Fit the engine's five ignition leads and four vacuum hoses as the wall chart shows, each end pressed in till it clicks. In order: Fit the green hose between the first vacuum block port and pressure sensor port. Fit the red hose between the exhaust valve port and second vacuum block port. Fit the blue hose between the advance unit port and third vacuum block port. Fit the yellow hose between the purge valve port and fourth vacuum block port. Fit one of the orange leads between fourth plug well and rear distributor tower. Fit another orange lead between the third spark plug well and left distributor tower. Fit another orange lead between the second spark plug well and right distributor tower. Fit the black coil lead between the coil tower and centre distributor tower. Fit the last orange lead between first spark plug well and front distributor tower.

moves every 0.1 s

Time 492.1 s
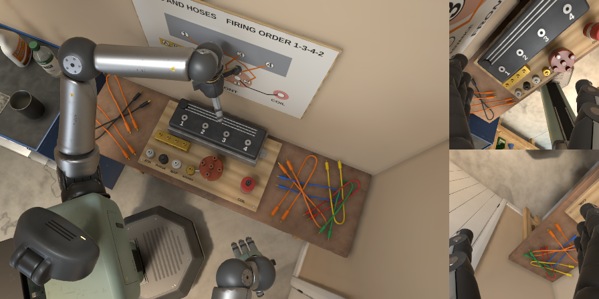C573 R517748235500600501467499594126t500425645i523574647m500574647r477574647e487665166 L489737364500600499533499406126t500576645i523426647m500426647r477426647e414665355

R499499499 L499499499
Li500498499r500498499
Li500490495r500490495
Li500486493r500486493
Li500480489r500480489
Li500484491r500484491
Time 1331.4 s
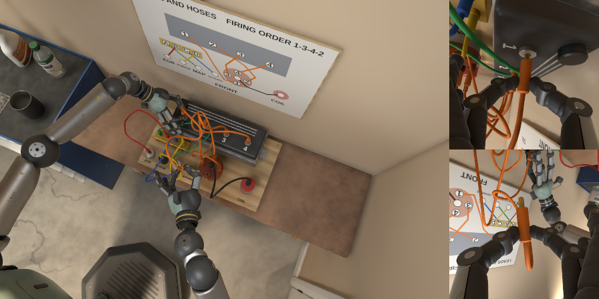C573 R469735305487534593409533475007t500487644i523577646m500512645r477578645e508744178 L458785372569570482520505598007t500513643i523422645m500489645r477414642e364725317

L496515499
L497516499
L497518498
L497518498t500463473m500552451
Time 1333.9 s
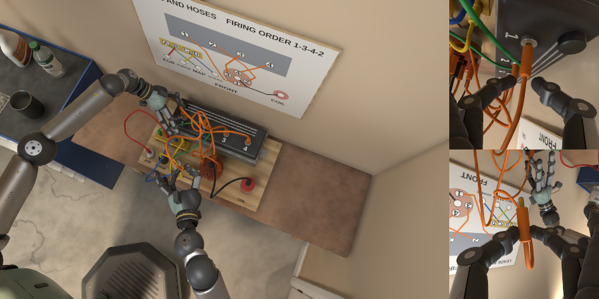C573 R469735305487534593409533475007t500487644i523577646m500512645r477578645e508744178 L458781372568571482519506598018t500519644i523406636m500483646r477404635e363722317

Lt500497501m500505500
Lt500496500m500505500
R499499499 Lt500495500m500506500
Lt500495500m500505500
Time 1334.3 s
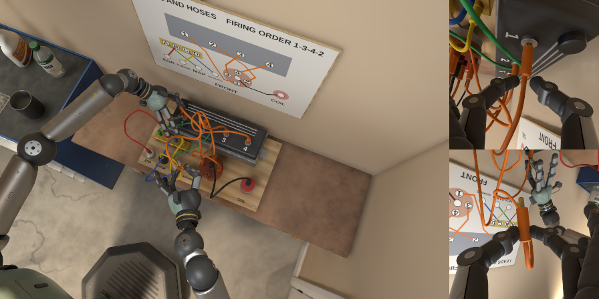C573 R469735305487534593409533475007t500487644i523577646m500512645r477578645e508744178 L458781372568571482519506598011t500516645i523398629m500487647r477402634e363722317

Lt500495500m500505500
Lt500495500m500506500
Rt500536477m500448445 Lt500495500m500506500
Lt500494499m500507499
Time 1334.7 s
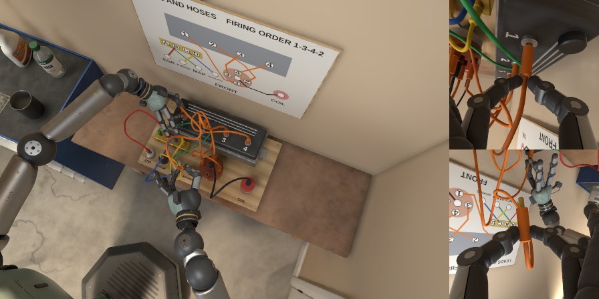C573 R469735305487534593409533475007t500487644i523577646m500512645r477578645e508744178 L458780372568571482519506598004t500513646i523398629m500491648r477402634e363721317

Lt500493499m500502499
Lt500485493i500501501m500521489r500496496
Lt500470482i500505504m500543469r500499499
Lt500462472i500506505m500553452r500502502
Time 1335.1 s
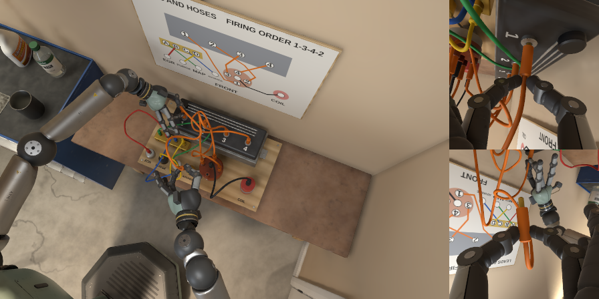C573 R469735305487534593409533475007t500487644i523577646m500512645r477578645e508744178 L458780372568571482519506598003t500511646i523399630m500490648r477403634e363722317

Lt500467478i500506505m500548462r500506504
Lt500472483i500506505m500542471r500507505
Lt500478488i500507505m500535479r500506504
Lt500481491i500507505m500530484r500507504
